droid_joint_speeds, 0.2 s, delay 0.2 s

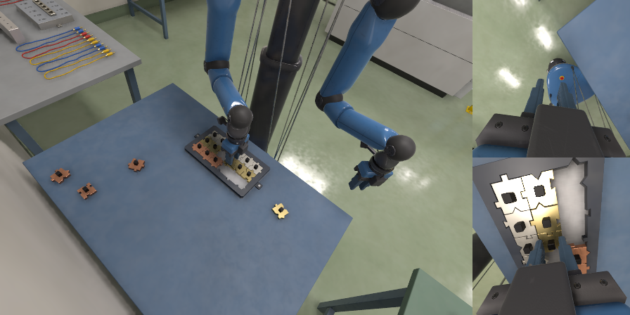R joints -27 -15 119 0 -104 -33, 308 -98 42, 0 0 -100, 87 -49 0, 28. L joints 31 -9 122 0 -113 -17, 327 364 88, 0 0 -100, 24 -97 0, 28. Torso joints 762. Base. Camera 834 -70 791, -58 -2 -81, -20 97 12

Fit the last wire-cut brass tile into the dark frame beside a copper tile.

[-0.31, 0.58, -0.47, -0.02, -0.14, 0.50, 0.71, 0.00, 0.00, 0.01, 0.00, 0.00, 0.00, 0.71, 0.000, 0.000, 0.000, 0.00]
